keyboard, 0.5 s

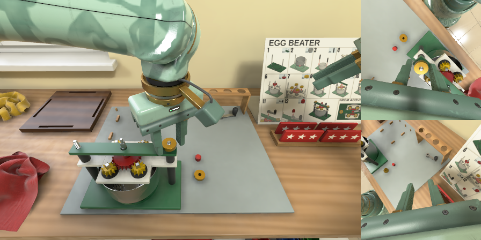R 319 188 347, -53 79 30, 50 0 87, 32. L -21 263 222, 0 100 2, -86 0 -50, 38. Base. Head 0 42. Camera 1281, 0 67 74, 100 0 0

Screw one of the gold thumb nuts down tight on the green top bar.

L> a2 f1 s1 q57 l1
